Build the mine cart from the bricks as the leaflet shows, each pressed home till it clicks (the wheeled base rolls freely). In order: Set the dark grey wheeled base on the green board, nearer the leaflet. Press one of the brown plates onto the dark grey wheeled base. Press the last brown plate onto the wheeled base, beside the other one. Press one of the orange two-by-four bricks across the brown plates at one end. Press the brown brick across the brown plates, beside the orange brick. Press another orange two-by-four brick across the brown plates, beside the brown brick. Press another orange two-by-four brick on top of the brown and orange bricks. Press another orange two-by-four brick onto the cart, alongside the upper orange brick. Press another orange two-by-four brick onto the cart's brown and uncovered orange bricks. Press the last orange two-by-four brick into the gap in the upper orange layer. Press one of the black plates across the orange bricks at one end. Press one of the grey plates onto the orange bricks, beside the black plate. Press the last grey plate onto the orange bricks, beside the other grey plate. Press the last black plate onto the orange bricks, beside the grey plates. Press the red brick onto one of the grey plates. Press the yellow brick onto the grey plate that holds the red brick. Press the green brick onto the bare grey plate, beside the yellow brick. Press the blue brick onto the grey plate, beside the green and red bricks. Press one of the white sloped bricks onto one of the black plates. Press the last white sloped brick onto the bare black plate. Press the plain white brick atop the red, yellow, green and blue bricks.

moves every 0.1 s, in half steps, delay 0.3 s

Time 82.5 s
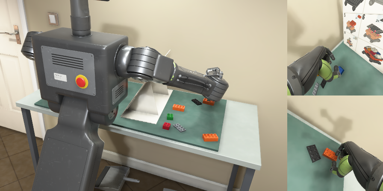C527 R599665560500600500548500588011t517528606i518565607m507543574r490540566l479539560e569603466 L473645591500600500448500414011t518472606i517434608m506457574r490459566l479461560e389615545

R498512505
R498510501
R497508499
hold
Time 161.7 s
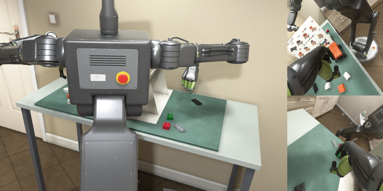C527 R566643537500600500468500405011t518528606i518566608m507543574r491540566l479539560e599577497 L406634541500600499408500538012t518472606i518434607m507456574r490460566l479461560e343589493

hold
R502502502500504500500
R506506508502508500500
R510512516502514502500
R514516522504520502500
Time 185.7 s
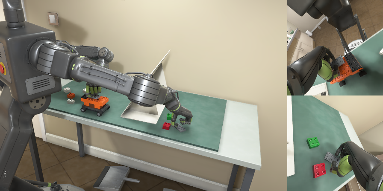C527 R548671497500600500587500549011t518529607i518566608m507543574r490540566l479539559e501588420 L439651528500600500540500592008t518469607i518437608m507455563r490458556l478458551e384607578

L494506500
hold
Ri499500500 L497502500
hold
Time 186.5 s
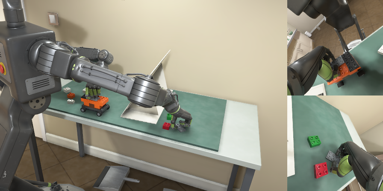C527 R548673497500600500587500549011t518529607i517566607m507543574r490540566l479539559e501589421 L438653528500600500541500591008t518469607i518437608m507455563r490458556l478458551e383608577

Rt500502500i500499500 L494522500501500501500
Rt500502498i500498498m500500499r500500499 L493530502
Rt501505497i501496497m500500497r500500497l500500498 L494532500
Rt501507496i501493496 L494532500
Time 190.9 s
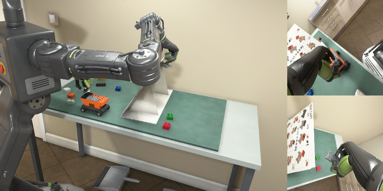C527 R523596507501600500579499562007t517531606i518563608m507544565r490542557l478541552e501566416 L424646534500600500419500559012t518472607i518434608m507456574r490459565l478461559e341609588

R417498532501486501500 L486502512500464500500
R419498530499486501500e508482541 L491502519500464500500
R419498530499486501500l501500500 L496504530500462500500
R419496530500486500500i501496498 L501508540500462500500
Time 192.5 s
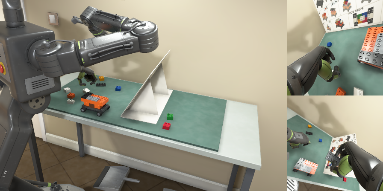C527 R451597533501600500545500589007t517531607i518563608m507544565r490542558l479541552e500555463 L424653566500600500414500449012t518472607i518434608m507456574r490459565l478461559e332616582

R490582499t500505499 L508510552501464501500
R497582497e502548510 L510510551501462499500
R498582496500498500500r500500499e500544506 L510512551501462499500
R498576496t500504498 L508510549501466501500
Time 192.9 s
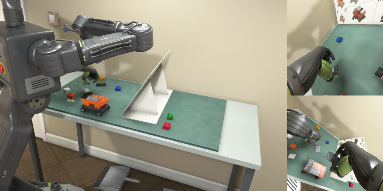C527 R440611538501600500539500592007t518531606i518563608m507544564r490543557l478541552e497564475 L427657580499600500434499425012t518472607i518434608m507456574r490459565l478461559e337619581

R498546496m500500501r500499500 L505504530501480501500
R500512497r500500501l501500501
L499498499
L497498497500500500500
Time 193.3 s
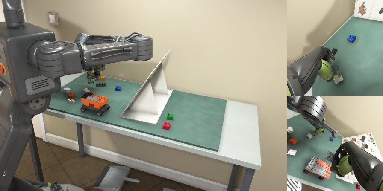C527 R440628537501600500539500592007t517531607i518563608m507544564r490543557l478541552e498572476 L429659591499600500456499410012t518472607i518434608m507456574r490459565l478461559e342621580

hold
L500498497
hold
R501500499 L501498496
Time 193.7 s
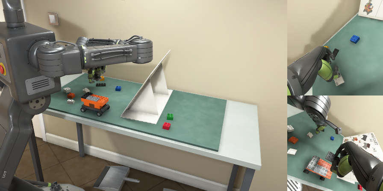C527 R440629537501600500539500592007t517531607i518563608m507544565r490543558l479541552e498573476 L429659592499600500457500410012t518472607i518434608m507456574r490459565l478461559e342621580

R503500497 L503498494
hold
hold
hold
R499532499 L503504523500484500500
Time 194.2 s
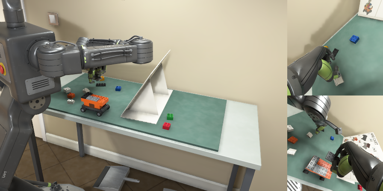C527 R441629537501600500539500592007t517531607i518563608m507544565r490543558l479541552e498573476 L429659591499600500457500410012t518472607i518434608m507456574r490459565l478461559e343621580

R497564497 L508510546500468500500
R500568497 L511512555500462500500e537500496
R500556497 L510510554501462499500
R498546496 L507510548503464500500
R498538496 L505510544501468501500
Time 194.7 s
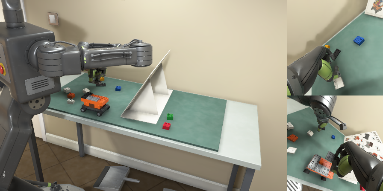C527 R441636537501600500539500592007t517531607i518563608m507544565r490543558l479541552e498578476 L430661597499600499468499405012t518472607i518434608m507456574r490459565l478461559e346622580

R499524499e499508501 L507508537500474500500
R499514499e499504501 L504510528500480500500
L502510518503486500500
L502510510503492500500
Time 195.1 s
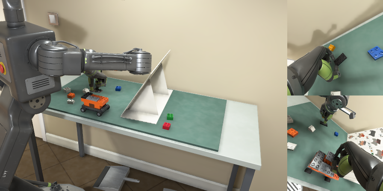C527 R441648537501600500539500592007t517531607i518563608m507544565r490543558l479541552e497585476 L433664609500600499498499400012t518472607i518434608m507456574r490459565l478461559e356622578

R500498497
L500500500
Rt501504498i500497499 L499498499500500500500
hold
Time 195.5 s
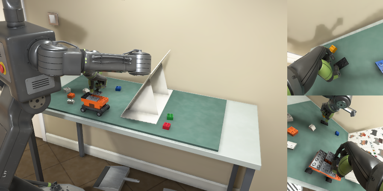C527 R441649537501600500539500592007t517531607i518563608m507544565r490543558l479541552e497586476 L433667613499600500507500400012t518472607i518434608m507456574r490459565l478461559e358623578

hold
hold
hold
L499496499
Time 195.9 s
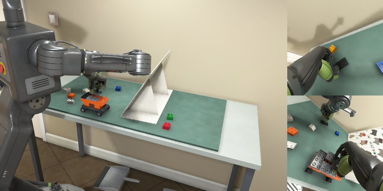C527 R441649537501600500539500592007t518531607i518563608m507544565r490543558l479541552e497586476 L433667613499600500507500400012t518472607i518434608m507456574r490459565l478461559e358623578

hold
hold
hold
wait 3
R500500497500498500500 L501510496501498499500
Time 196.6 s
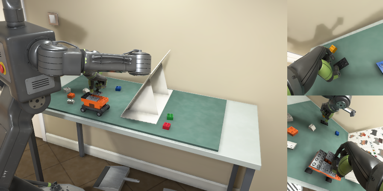C527 R441649537501600500539500592007t518531607i518563608m507544565r490543558l479541552e497586476 L433667613499600500507500400012t518472607i518434608m507456574r490459565l478461559e358623578

R501502496500496500500 L504522493500494497500
R503504494500494500500 L504524493
R503506494500494500500 L501522496500498500500
R501508496500494500500 L498518496
R498510496 L499510499
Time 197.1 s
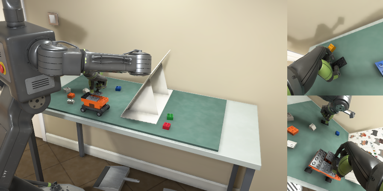C527 R441650537501600500536500593007t518531607i518563608m507544565r490543558l479541552e497586475 L434670613501600500510500400012t518472607i518434608m507456574r490459565l478461559e359624576

R498508496 L499504499
R497506497
R499506499
R499506499
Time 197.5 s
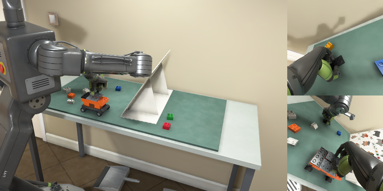C527 R441652536501600500534500594007t518531607i518563608m507544565r490543558l479541552e497587474 L434673613500600500510500400012t518472607i518435607m507456574r490459565l478461559e359625575

Li499500501
Ri501496498 Lt500499500
Rt500505498i501495498 Li499499501
Rt500506498i501494498m500500499r500500499l500500499
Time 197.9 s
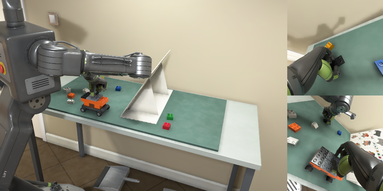C527 R441653536501600500534500594007t518531606i518563608m507544565r490543558l479541552e497588474 L434673613501600500510500400012t518472606i518435607m507456574r490459565l478461559e359625575

Ri501494497
Rt500507497i501493497m500501498r500500498
Rt500506498i501494498m500500499r500500499 L499500499t500495500i500504501
Rt500502499i500498499m500500501r500500501
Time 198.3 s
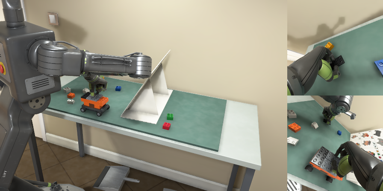C527 R441653536501600500534500594007t518531606i518563608m507544564r490543557l478541552e497588474 L434673613501600500510500400011t518471606i518435607m507456574r490459565l478461559e359625575

R499498499t500499500i500501500r500500501 Lt500499500i500500501
R499492499t500497500i500503500 Lt500498498i500502499m500500499
R499488499 Lt501495497i501505497m500500497r500500497l501500497
R500490497m500499502r500500502l500500501 Lt501493496i501506497
Rm500499505l500499503 Lt501493497m500500497
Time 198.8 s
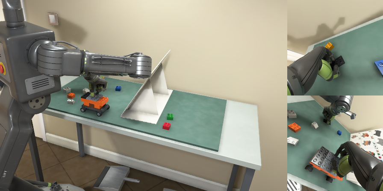C527 R441653536501600500534500594007t518531606i518563608m507545564r490542557l478541551e497588474 L434673613501600500510500400008t517469607i518437608m507456574r490459565l478461559e359625575

Rm500500506r500497504 Lt501492497i501507498m500500497r500500497l501499497
Rm500500506r500497504l501498505 Lm500500497
Rt499505500i500495500m500500505r500498507l501499506 Lm500500497r500500497
R500496500r500500505 Li501507497m500500497r500500497l500500498
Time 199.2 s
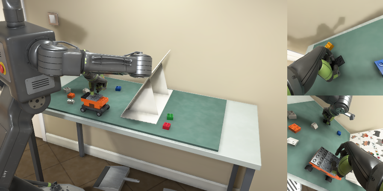C527 R441652536501600500534500594011t518529606i518566608m507544568r490542559l478541553e497587473 L434673613501600500510500400007t517469606i518437607m507456570r490459563l479461556e359625575

R503496500t500504500
R503500500t500502500i500495500 Lm500500497r499499497l500500498
R501504499i500495500
R498512496t500501500i501495500
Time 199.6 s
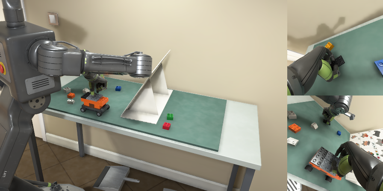C527 R441652536501600500534500594006t517532606i518563608m507544573r490540565l479539559e497587473 L434673613501600500510500400007t517469606i518437607m507456567r491459559l479460554e359625575

R498516496t500502500i500495500 Lm500499498r500499499l500499499
R500522494497500500500t500503500i500495500e500506500
R500530492i500496501e497512500
R498532490t500502501i500497501e496518499 Lr500498499l500499499
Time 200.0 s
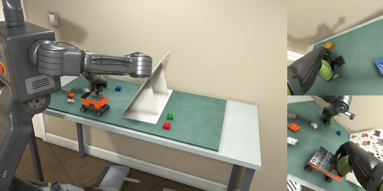C527 R442653536501600500534499594001t517534606i519557607m507544574r490540566l479539560e498588473 L434673613501600500510500400007t517469606i518437607m507456564r490459557l479460552e359625575

R497534489496500502500t500502502e496518499
R498536487i500498502
R498532487t500497503i499502503
R498522487t501499501i500500501m499500499r500500499l500500499
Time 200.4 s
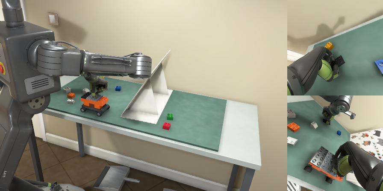C527 R442654537501600501534499594000t517537604i519553606m507544574r490540566l479539560e497588473 L434673612501600500510500400008t517469606i518437607m507455563r490458556l478459551e359625575

R498510490497500500500t501502500i500497500m500500497r500500497l500500497
R497502492t501503500i501496500
R497498494m500500497r500500497
R496498496t501504499i501495499m500500497r500500497l501501498
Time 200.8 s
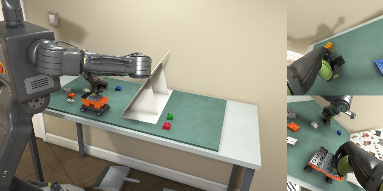C527 R442654537501600500534499594000t517540603i519553605m506544573r490540566l479539559e497588473 L434673613500600500510500400008t517469606i518437607m507455563r490456556l478458550e359625575

Rm500500497r500500497l501501498
R497500497501500501500t501505498i500495498m500500497r500500497l501501498
Rm500500497r500500497l500500498
Rt501506498m500500497l500500498
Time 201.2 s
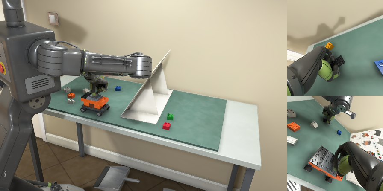C527 R442654536501600500534500594000t518540604i520551606m506544570r490540562l479540557e497588473 L434673613500600500510500400008t517469606i518437607m507455563r490456556l478458550e359625575

Ri501495498m500500497r500501497l500500498
R500498497 L500498497
R501488496t501501499i500500499m500500501r500500501l500500501 L500486497
R505476491500498500500t500494501i499508501m500500505r500499504 L500472494500502500500
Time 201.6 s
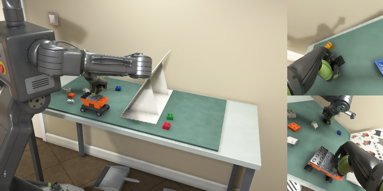C527 R442654536500600500534499594000t518540605i520551606m507544566r490540559l479540554e497588473 L434673613500600500510500400008t517469606i518437607m507455563r490456556l478458550e359625575

R518470476500492500500t500489502i498514501m500500506r499500508l500499505 L502460483500510500500
R534472455500484500500t500489502i498513501e529458431 L506456470500520500500
R552478437500478500500t500492502i499508501 L509464459500530500500e482490513
R560484425500474500500t500497500m500500504r500500502l500500502 L512476450500536500500e479492510
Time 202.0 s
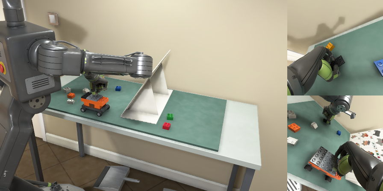C527 R443651536500600500533500594000t518539605i519553606m507544566r491540559l479540554e498586472 L434671612500600500509500400008t517469606i518437607m507455563r490456556l478458550e359624576

R565488421500472500500l500500502 L511482447500538500500
R566490419500472500500 L511484447500536500500
R566490419499472501500 L510486446500536500500
R565488421497472500500 L510486449499538499500
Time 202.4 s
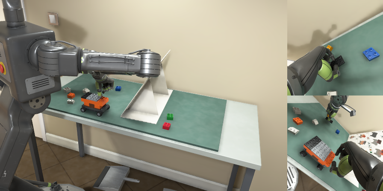C527 R455647521500600500515500599011t518528607i518565608m507544572r490540566l478539558e505576441 L436663602500600500485500401008t517469606i518437607m507455563r490456556l478458550e354622578

R561488428500474500500 L509486453499536499500
R556490432501476499500 L507486457500532500500
R555494436499476499500 L508486460500530500500
R557496441499474499500 L509486459499530499500
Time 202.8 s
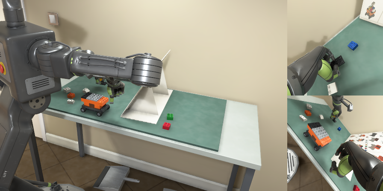C527 R470645503500600499494501600011t518528607i518566608m507544574r490540566l478539559e498570410 L439660591500600500457500410008t517469606i518437607m507455563r490456556l478458550e351622579

R557498446499472499500 L507488457499532499500e497490509
R561504462499466499500 L507486455500534500500
R566512480499462501500 L510484452500536500500
R565520501499462501500 L512484450499538499500
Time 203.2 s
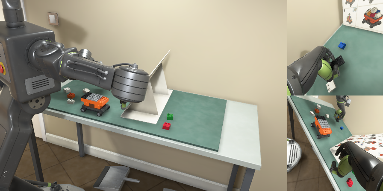C527 R483643490500600500477500597011t518528607i518566608m507544574r490540566l478539559e489574393 L441658581500600500437500422008t517469606i518437607m507455563r490456556l478458550e350621580

R563526515500464500500 L509484450499538499500
R561528523499464499500 L509484450500536500500
R561528523499462499500 L507484449500536500500
R561528520501462499500 L509484447497538500500
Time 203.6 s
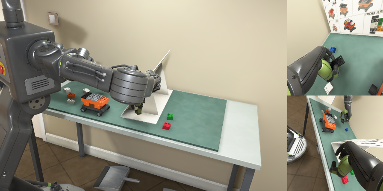C527 R496646486499600500455500589011t518528607i518566608m507544574r490540566l478539559e492572398 L443655572500600500420500440008t517469606i518437607m507455563r490456556l478458550e351620581

R561526520501464499500 L510484449497538500500
R563526521499464499500 L509484447500538500500
R563526521499464499500 L509484447500538500500
R558524520501468499500 L511484447499538499500
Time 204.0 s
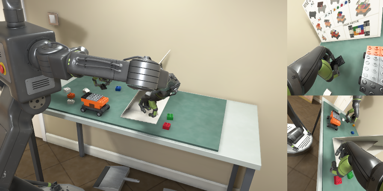C527 R510653491499600500431500573011t518528607i518566608m507544574r490540566l478539559e501572415 L446652561500600500406500465008t517469606i518437607m507455563r490456556l478458550e352618582

R553522517501472499500e503546583 L510486446499538499500e524488504
R543520513499476499500 L509490442499538499500e530488501
R530520509499482499500 L510492440500536500500
R519514507500490497500 L510494440500534500500
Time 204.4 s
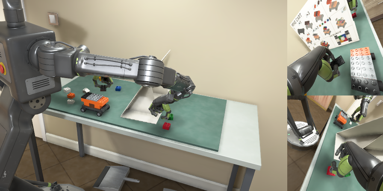C527 R524659496499600500415499552011t518528607i518566608m507544574r490540566l478539559e505578435 L448649549500600500400500494008t517469606i518437607m507455563r490456556l478458550e357617582

R507510501500494497500 L510498443500532500500
R500504500 L509500453499526499500
L506502464499520499500
L501508476500512500500
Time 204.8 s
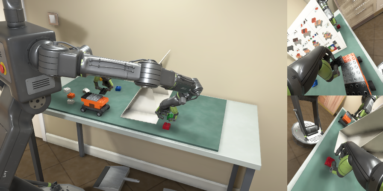C527 R531664499499600500408499540011t518528607i518566608m507544574r490540566l478539559e504586449 L451648536500600500402500522008t517469606i518437607m507455563r490456556l478458550e364615582

L500508486500506500500
L498504496
hold
hold
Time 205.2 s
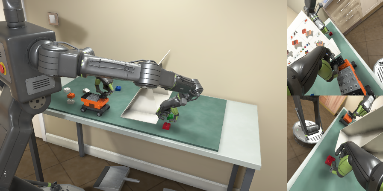C527 R532665499500600500408500538011t518528607i518566608m507544574r490540566l478539559e504587450 L453649527500600500407500537008t517469606i518437607m507455563r490456556l478458550e369616579

L497498500
hold
hold
L496498502
R494496500
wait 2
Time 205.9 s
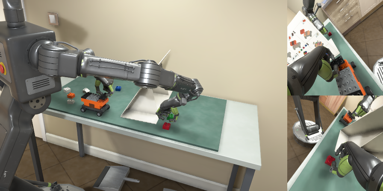C527 R532665499500600500408500539011t518528607i518566608m507544574r490540566l478539559e504587450 L453650527500600500407500538008t517469606i518437607m507455563r490456556l478458550e369616579

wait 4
R501506499 L492504500500504500500
R506516497500498500500 L486508500499506499500
R503518500 L487510502499504499500
R499518501500498500500 L490512502
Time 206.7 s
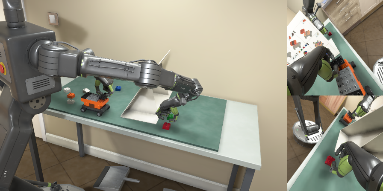C527 R532665499500600500408500539011t518528607i518566608m507544574r490540566l478539559e504587450 L453650527500600500407500538008t517469606i518437607m507455563r490456556l478458550e369616580

R497514500 L493510502500502500500
R497508497 L494506500
R497502497 L494506500
L496506499
